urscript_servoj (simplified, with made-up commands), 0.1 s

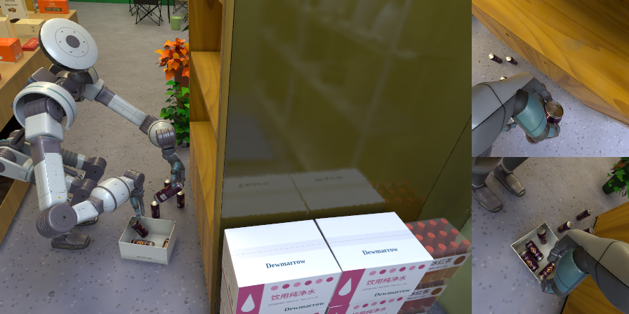R joints 61 54 -62 123 -138 73 143, 470 -207 354, 16 -46 -87, -9 87 -47, 47, tips 22 25 153, 30 92 155, 6 93 154. L joints 93 2 -62 98 44 -102 150, 687 -278 620, -2 -72 -69, -30 -66 69, 50, tips 21 -22 153, 30 -92 155, 6 -94 155. Torso joints 171. Base. Camera 804 -1531 1657, 11 82 -56, 99 -8 7
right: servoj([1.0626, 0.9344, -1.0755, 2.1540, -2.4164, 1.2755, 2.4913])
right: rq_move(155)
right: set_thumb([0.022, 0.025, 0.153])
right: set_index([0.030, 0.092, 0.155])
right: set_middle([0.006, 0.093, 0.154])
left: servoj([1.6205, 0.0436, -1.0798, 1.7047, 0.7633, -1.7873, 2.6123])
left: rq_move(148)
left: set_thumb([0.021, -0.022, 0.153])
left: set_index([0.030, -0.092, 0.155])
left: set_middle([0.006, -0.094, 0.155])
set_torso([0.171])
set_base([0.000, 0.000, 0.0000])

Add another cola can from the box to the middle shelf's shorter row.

right: servoj([1.0563, 0.9272, -1.0653, 2.1221, -2.3724, 1.2416, 2.4865])
right: rq_move(165)
right: set_thumb([0.022, 0.027, 0.153])
right: set_index([0.030, 0.089, 0.155])
right: set_middle([0.006, 0.089, 0.155])
left: servoj([1.7013, 0.0429, -1.1052, 1.7713, 0.6968, -1.8104, 2.6167])
left: rq_move(180)
left: set_thumb([0.026, -0.053, 0.146])
left: set_index([0.030, -0.073, 0.150])
left: set_middle([0.006, -0.082, 0.151])
set_base([0.000, 0.000, -0.0002])
